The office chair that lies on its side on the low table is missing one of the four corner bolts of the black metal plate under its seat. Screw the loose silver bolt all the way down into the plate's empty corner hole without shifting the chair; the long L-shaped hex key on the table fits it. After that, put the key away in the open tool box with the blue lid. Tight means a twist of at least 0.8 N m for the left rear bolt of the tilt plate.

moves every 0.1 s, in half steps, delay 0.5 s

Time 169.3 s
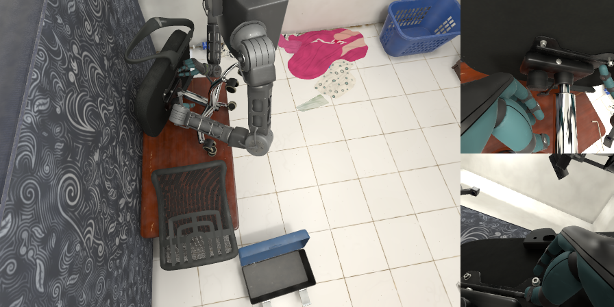C570 R440790468410492457510400498010t516529624i515565625m506543572r490540566e483756554 L453793421553563558583446483022t515471624i521434626m504434625r488434622e532745355

R501500504
hold
hold
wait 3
R502500499
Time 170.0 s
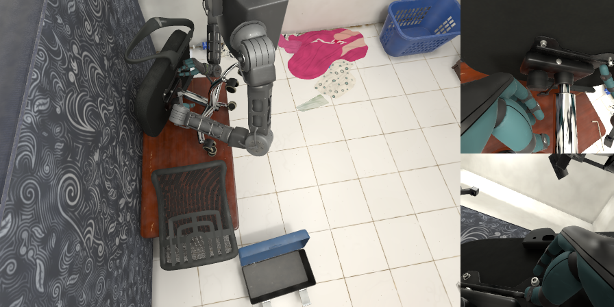C570 R440790469410492457510400498010t516529624i515565625m507543574r490540566e483756554 L453793421553563558583446483022t515471624i521434626m504434625r488434622e532745355

R506500498506502498500
R507496496538504486500
R507492496576508473500
R504488499595510464500
R500488497597510463500
R501488492585506468500e546454555
R501490489572504474500e562472527
R501492492564504477500
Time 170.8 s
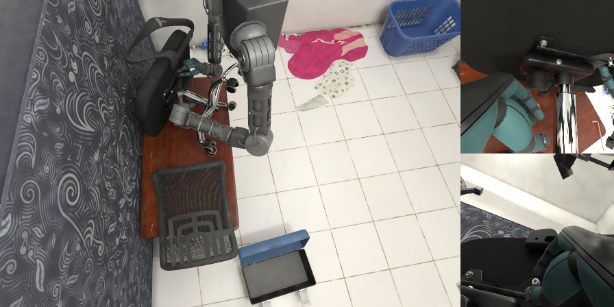C570 R441790468409505459503402481010t516529624i515565625m507543574r490540566e485751564 L453793421553563557583446483022t515471624i521434626m504434625r488434622e532745354

R499494493563506479500
R498494494560506478500e539514472
R498496491559506480500e496528464
R495498491560504478500e460542455
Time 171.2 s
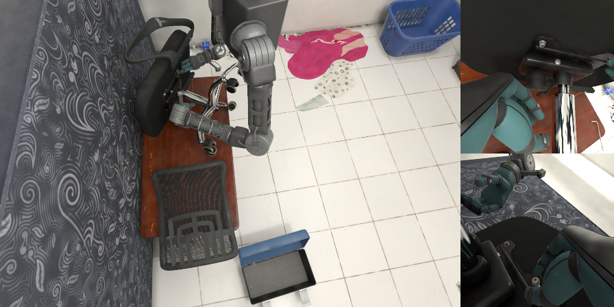C570 R441790468412543480481429432010t516529624i515565625m507543574r490540566e490743575 L453793422553563558583446483022t515471624i521434626m504434625r488434622e532745355

R492502491573506472500e457562421
R494504490590508467500e478574375
R494504487598508462500e493574336
R493506488603510461500
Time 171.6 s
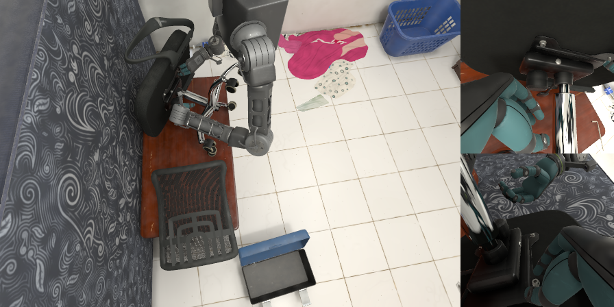C570 R441789468420560506469468410010t516529624i515565625m507543574r490540566e503743573 L453793421553563558582446483022t515471624i521434626m504434625r488434622e532745354

R494504492576508470500
R496500498537504485500
R500500506
hold
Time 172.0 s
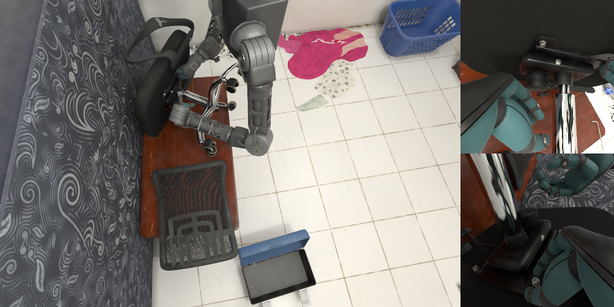C570 R440789468432561541463521409010t516529624i515565625m507543574r490540566e496754558 L453793422553563558583446483022t515471624i521434626m504434625r488434622e532745355

hold
hold
R497500497
R499500498
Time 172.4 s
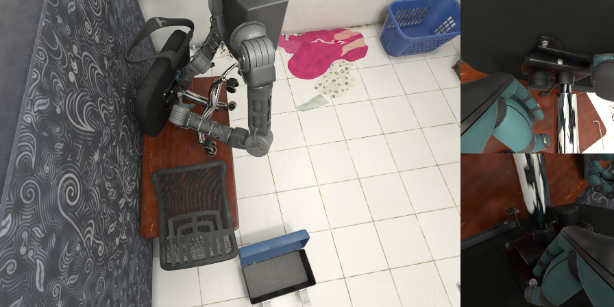C570 R439789466446544572469569434010t516529624i515565625m507543574r490540566e494762532 L453793421553563557583446484022t515471624i521434626m504434625r488434622e532746354

hold
R500500497
hold
hold
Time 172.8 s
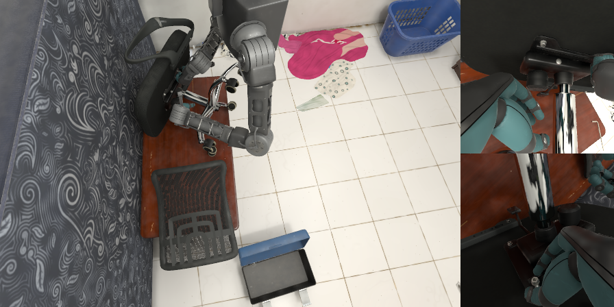C570 R439789467446544572469569435010t516529624i515565625m507543574r490540566e494762532 L453793421553563558583446483022t515471624i521434626m504434625r488434622e532746354

Rt499504500i500496500
hold
Ri500495500
Rt500504500i500495500
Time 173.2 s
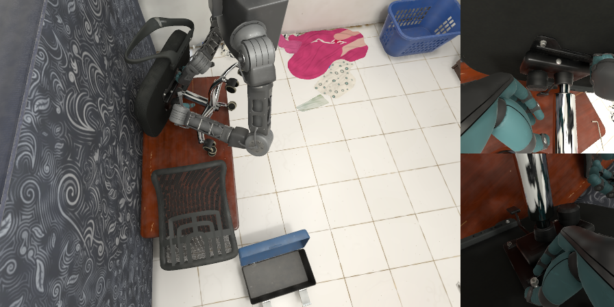C570 R439789467446544572469569435010t516529624i515565625m507543574r490540566e494762532 L453793421553563558583446483022t515471624i521434626m504434625r488434622e532746354

Rt500504500i500495500
Rt500504500i500495500
Rt501500500i500497500
Rt501504498i501495498m500500499
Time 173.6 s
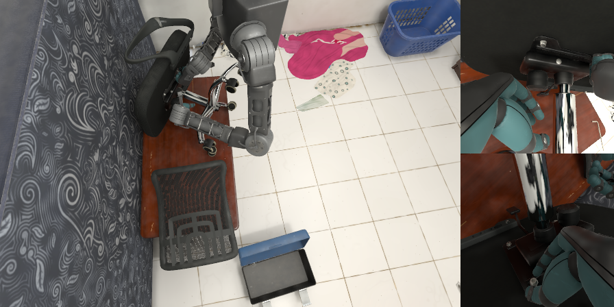C570 R439789467446544572469569435006t515531624i515562625m507543574r490540566e494762531 L453793421553563558583446483022t515471624i521434626m504434625r488434622e532746354

Rt501508497i502491496m500500497r500500497
Rt501510497i502490496
Rm500500497r500500497
Rt500509497m500500497r500500497
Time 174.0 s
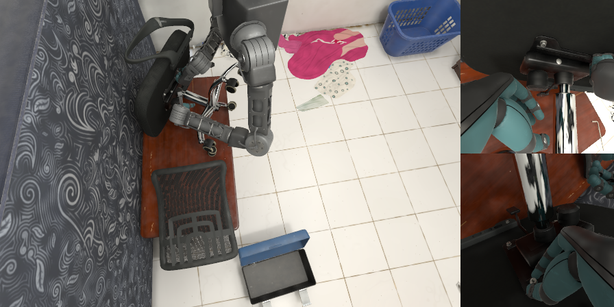C570 R439789467446544572469569435001t515534625i516558626m507543574r490540566e494762531 L453793421553563558583446483022t515471624i521434626m504434625r488434622e532746354

Rm500500497r500500497
Rm500500497
R501500502493500504500m500500497r500500497
R503496503465496514500
R504494507438494523500m500500497r500501497
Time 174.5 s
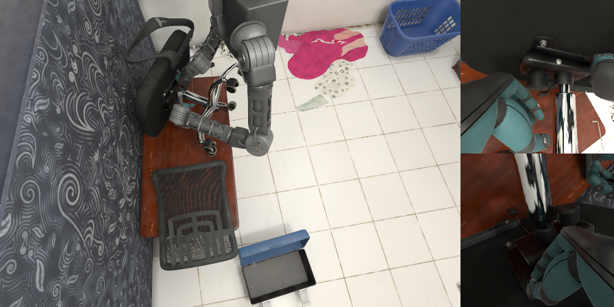C570 R439789467446544572469569435000t516536624i516556625m507543571r490540563e494762531 L453793421553563558583446483022t515471624i521434626m504434625r488434622e532746354

R505494512424492527500t501509498i501494498m500500497
R505498512422492529500t502510497i501493497
R505500512421492530500i501491497m500501498r500501499
R503502510422492529500
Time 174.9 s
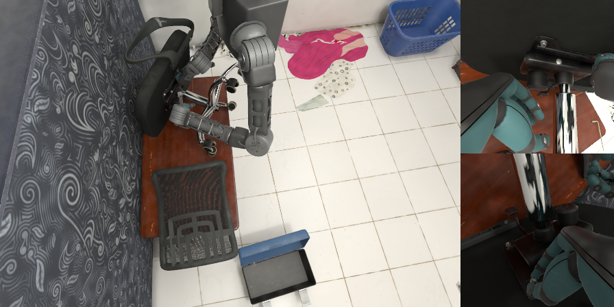C570 R439789466445545570468566432000t515536624i517556625m507543567r490541559e495762532 L453793421553563558583446483022t515471624i521434626m504434625r488434622e532746354

R502504509427492528500m500501499r499501499
R502506509432492525500
R501506507434492524500
R500506506434492524500
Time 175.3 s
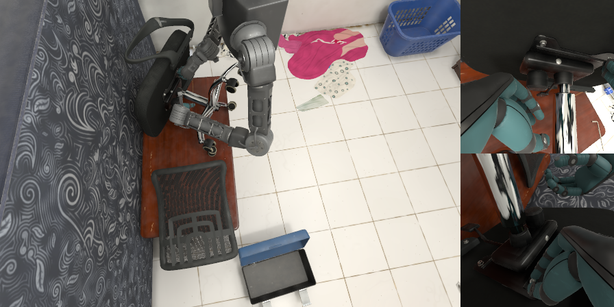C570 R440789467431562538464517408000t514536624i517556625m507544564r490541557e497755556 L453793421553563558583446483022t515471624i521434626m504434625r488434622e532746354

R500508506431492527500
R498508507427492528500
R498510504422492529500
R497510503421492530500
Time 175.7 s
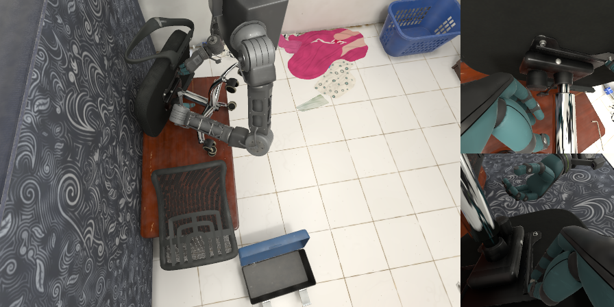C570 R440789468419558503471464411000t514536623i516556625m507545563r489543556e495744574 L453793421553563558583446483022t515471624i521434626m504434625r488434622e532746354

R496512501419492531500t504509497r500501500
R494512500419492531500
R493510498434494524500
R495506497463496515500
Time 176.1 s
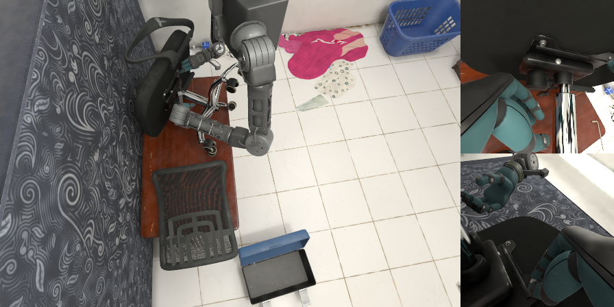C570 R441789468410534471487418443000t514537623i516556625m507545563r489543556e487745574 L453793422553563558583446483022t515471624i521434626m504434625r488434622e532746354

hold
hold
hold
Rt501505499i501494498
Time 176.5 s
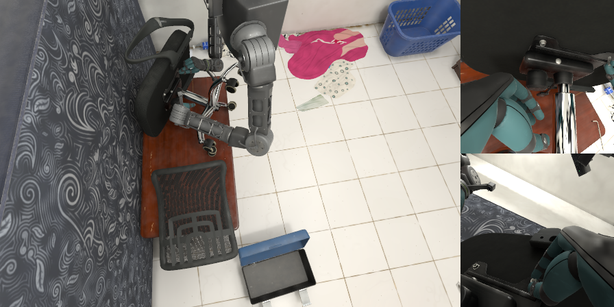C570 R441790469409500458506401488000t514537623i516556625m507545563r489543556e484753562 L453793422553563558582446483022t515471624i521434626m504434625r488434622e532746354

Rt500501500i500499500
Rt500498500i500502500
Rt500496500i499504500
Rt500494500i499507500m500500502r500499502
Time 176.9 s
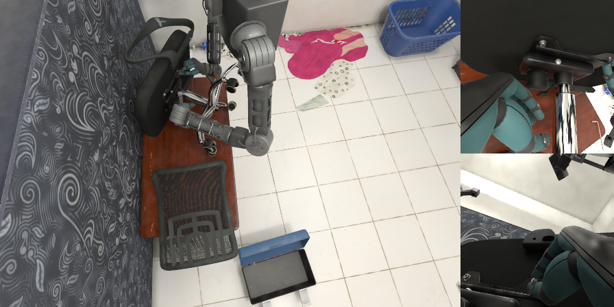C570 R440790469410492457510401497000t515537623i516556625m507545563r489544556e483756554 L453793422553563558583446483022t515471624i521434626m504434625r488434622e532746354

Rt500493501i499508500m500499505r501498506
Rt500496501i499505500m500499504r501497506
Rm500499507r500498507
Ri500499500m499500504r500499505
R504500499i500499500m499501504
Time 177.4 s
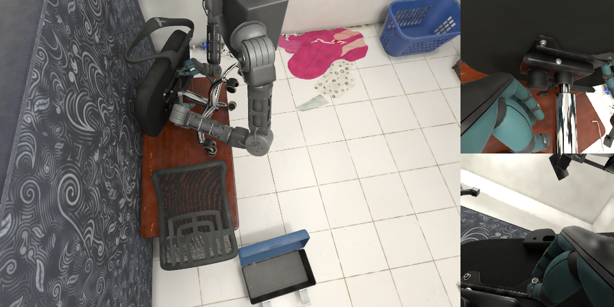C570 R440790468410492457510401497003t515534623i516559625m507545563r489544556e483756554 L453793421553563558583446483022t515471624i521434626m504434625r488434622e532746354

R507498496518502493500m500500502
R509494495553506479500m500500502
R506490498585510468500m500500502
R503488500595510464500m500500502
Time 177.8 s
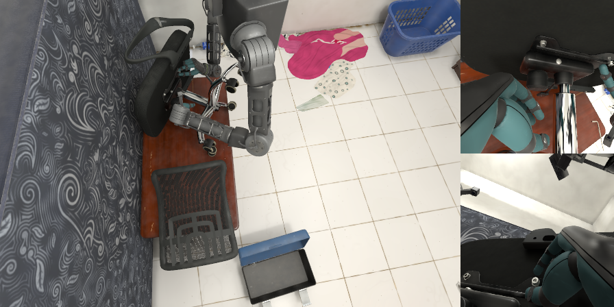C570 R440790468410492457510401497011t515529624i515566626m507543569r490540563e483756554 L453793421553563558583446483022t515471624i521434626m504434625r488434622e532746354

R500488494594508466500
R499490490582506470500e552460543
R501492489568504475500e563478515
R501494492562506477500e566494494
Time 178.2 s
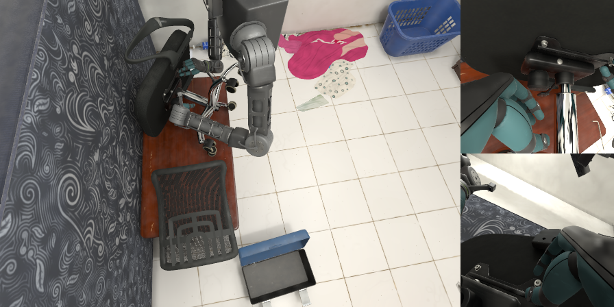C570 R441790467409510461501403475010t515529624i515565626m506543572r490540566e484754560 L453793421553563558583446483022t515471624i521434626m504434625r488434622e532746354

R498494494560506478500
R496494493560506478500e521522469
R498498491560504478500e478536461
R497500490566504476500e451550445
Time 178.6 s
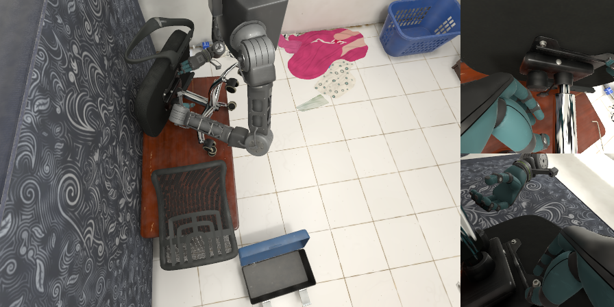C570 R441790467413548485479438424010t515529624i515565626m507543574r490540566e491743576 L453793421553563558583446483022t515471624i521434626m504434625r488434622e532745355

R494502492581508472500e464564405
R494502490594510466500e486574358
R494506487600510461500
R493506488594508463500
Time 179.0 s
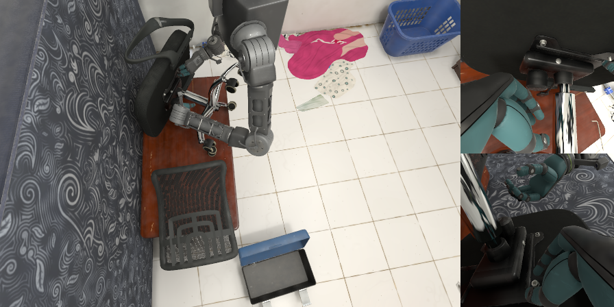C570 R441789467422561512468477408010t515529624i515565626m507543574r490540566e502744572 L453793421553563558582446483022t515471624i521434626m504434625r488434622e532745355

R493502495560506476500
R496500501525502489500
hold
hold
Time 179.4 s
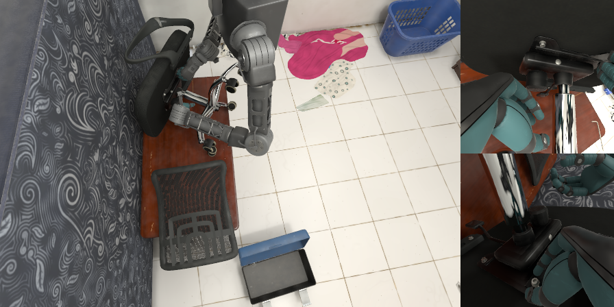C570 R440789467437557552464537415010t515529624i515565626m507543574r490540566e495756554 L453793422553563558583446483022t515471624i521434626m504434625r488434622e532745355

hold
Rt500502500i500498500
Rt500505500i500494500
Rt500505500i501494500
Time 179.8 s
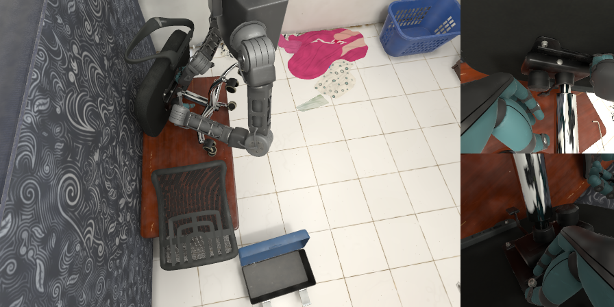C570 R439789466446543572469569435010t515529624i515565626m507543574r490540566e493762532 L453793421553563557583446483022t515471624i521434626m504434625r488434622e532745354

Rt500505500i501494500
Rt500505500i501494500
R500500500t500505500i500494500
Rt500503499i500496499
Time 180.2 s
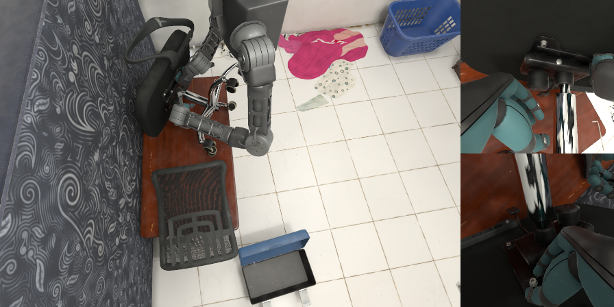C570 R439789467446543572469569435007t515530625i515563626m507543574r490540566e493762532 L453793421553563558583446483022t515471624i521434626m504434625r488434622e532745355

Rt500507497i501493497m500500498r500500499
Rt501510496i502490495m500500497r500500497
Ri502490496m500500497
Rt501511497i502488496m500500497r500500497
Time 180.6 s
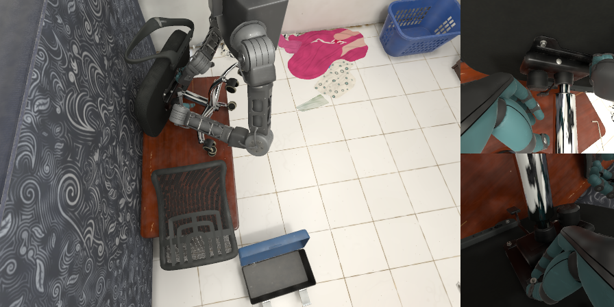C570 R439789467446543572469569435001t515534625i516558626m506543574r490540566e493762532 L453793421553563558583446483022t515471624i521434626m504434625r488434622e532745355

Rm500500497r500500497
Rt500511497m500500497
R501498502482498507500i502488496m500500497r500500497
R502496506453496519500m500500497r500501497
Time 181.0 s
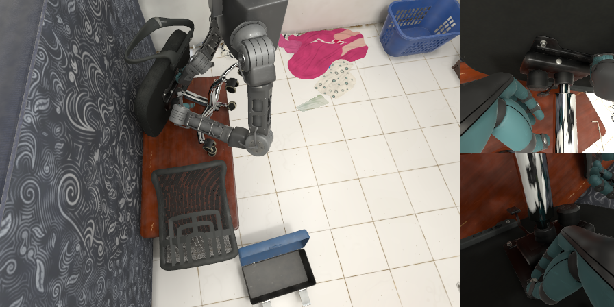C570 R439789467446543572469569435000t515536624i516557625m507543572r490540564e493762532 L453793421553563558583446483022t515471624i521434626m504434625r488434622e532745355

R503494510431494527500m500500497
R505494512422492529500m500500497r500501498
R503498510421492530500
R503500510421492530500t502511496m500501498r500501498
R503500510424492527500
